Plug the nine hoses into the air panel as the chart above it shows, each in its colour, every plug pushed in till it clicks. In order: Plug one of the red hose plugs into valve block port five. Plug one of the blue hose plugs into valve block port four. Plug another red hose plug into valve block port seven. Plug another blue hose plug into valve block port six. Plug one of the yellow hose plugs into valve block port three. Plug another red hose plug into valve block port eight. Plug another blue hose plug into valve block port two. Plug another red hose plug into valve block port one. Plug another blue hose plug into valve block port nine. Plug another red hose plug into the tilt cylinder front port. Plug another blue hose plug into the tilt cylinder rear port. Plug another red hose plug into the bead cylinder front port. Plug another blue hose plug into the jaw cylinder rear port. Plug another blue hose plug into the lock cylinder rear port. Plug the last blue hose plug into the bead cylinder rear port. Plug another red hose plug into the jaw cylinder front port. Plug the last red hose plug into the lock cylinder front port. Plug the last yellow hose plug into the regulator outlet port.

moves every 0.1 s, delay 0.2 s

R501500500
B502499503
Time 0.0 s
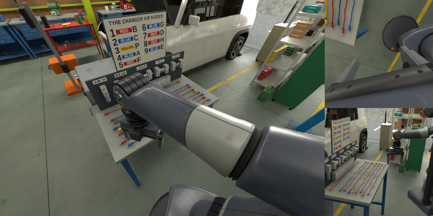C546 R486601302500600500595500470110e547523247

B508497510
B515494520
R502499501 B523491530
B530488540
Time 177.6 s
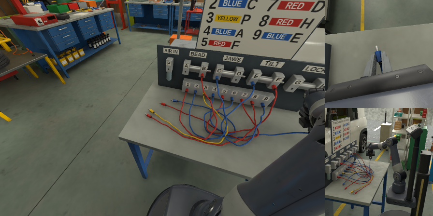C546 R666611320557582496494500400015e575531271

R496469504500481501500
R496471506500482500500
R495474508500482500500
R495477509500481500500
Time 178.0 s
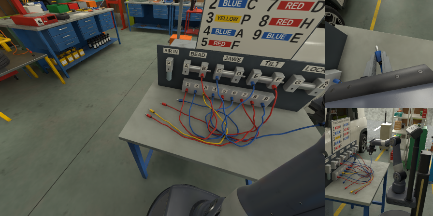C546 R664597322556582512522500402015e569528264

R494481511500481500500
R494483512500482500500
R493485514500482500500
R493488516501482500500
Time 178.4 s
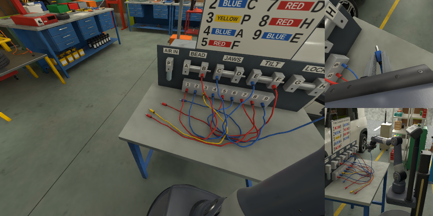C546 R662587326550582527548500412015e566527260

R492492517501481500500
R492494518500481500500
R491495519500481501500
R491495520500482501500
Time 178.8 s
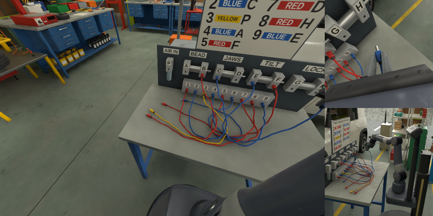C546 R659583333541582540570500429015e567527260

R491496520500482500500
R491497521500482500500
R494503525501483500500
R497509529501485500500
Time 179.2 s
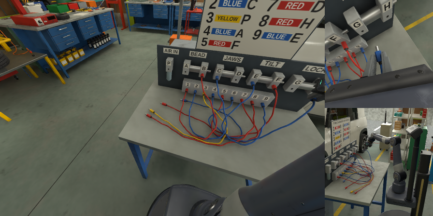C546 R655581342529582550587500450015e570528263

R501516529500490500500
R504519525500495500500
R505516519
R503510512
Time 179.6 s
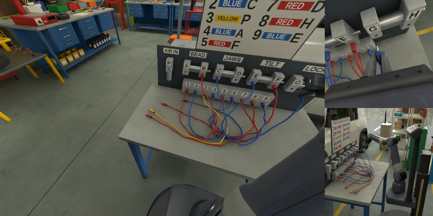C546 R655586354518582554595500467015e577532269

R502505505
hold
hold
hold
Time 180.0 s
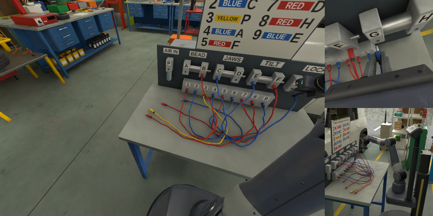C546 R656590359518582554595500468015e581534274

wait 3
R503498501500499500500
R507496502
R506498503
R503499504
R502499507
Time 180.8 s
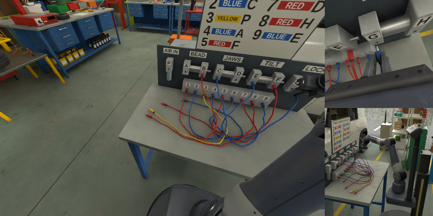C546 R658590360518582555595500469015e582535274

R502499508
R502500509
R503499509
R503499510
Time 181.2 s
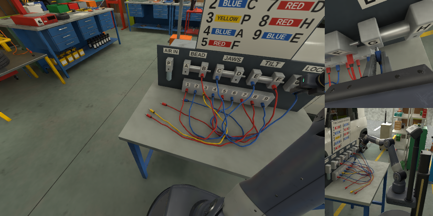C546 R659589362518582554595500469015e584537277

R503500511
R503500509
R502500506
R501499502
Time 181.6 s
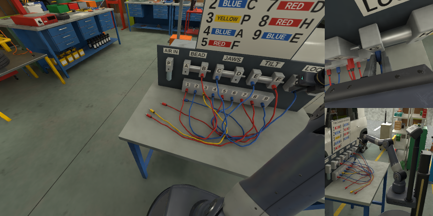C546 R660589365517583554595501469015e586539279

R499499498
hold
R499499498
hold
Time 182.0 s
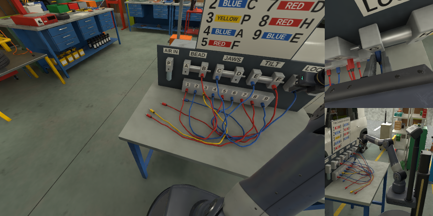C546 R660589365518582554595500469015e585538278

hold
R499499498500500500515
R499499498500500500511
hold
hold
